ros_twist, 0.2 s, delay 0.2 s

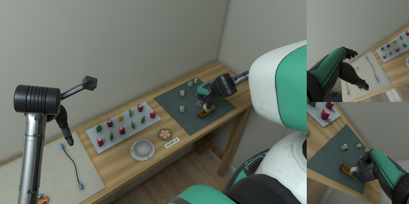R 449 -244 69, -3 -24 -97, 100 -4 -2, 4, tips 15 32 124, 16 58 125, 6 45 63, -10 43 56, -22 42 50. L 482 290 288, 0 0 -100, -100 0 0, 96, tips 15 12 123, 21 -106 124, 4 -106 125, -13 -107 122, -28 -104 102. Base. Camera 20 293 763, 59 -38 -71, -57 -82 -4

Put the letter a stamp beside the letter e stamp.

right_twist: {linear: {x: 0.001, y: 0.006, z: -0.014}, angular: {x: 0.03, y: -0.14, z: 0.00}}
right_gripper: {position: 0.000}
right_thumb: {thumb_x: 0.000, thumb_y: 0.000, thumb_z: 0.000}
right_index: {index_x: 0.000, index_y: 0.000, index_z: 0.000}
right_middle: {middle_x: 0.000, middle_y: 0.000, middle_z: 0.000}
right_ring: {ring_x: 0.000, ring_y: 0.000, ring_z: 0.000}
right_little: {little_x: 0.000, little_y: 0.000, little_z: 0.000}
left_twist: {linear: {x: 0.000, y: 0.000, z: 0.000}, angular: {x: 0.00, y: 0.00, z: 0.00}}
left_gripper: {position: 0.096}
left_thumb: {thumb_x: 0.000, thumb_y: 0.000, thumb_z: 0.000}
left_index: {index_x: 0.000, index_y: 0.000, index_z: 0.000}
left_middle: {middle_x: 0.000, middle_y: 0.000, middle_z: 0.000}
left_ring: {ring_x: 0.000, ring_y: 0.000, ring_z: 0.000}
left_little: {little_x: 0.000, little_y: 0.000, little_z: 0.000}
cmd_vel: {linear: {x: 0.000, y: 0.000}, angular: {z: 0.00}}
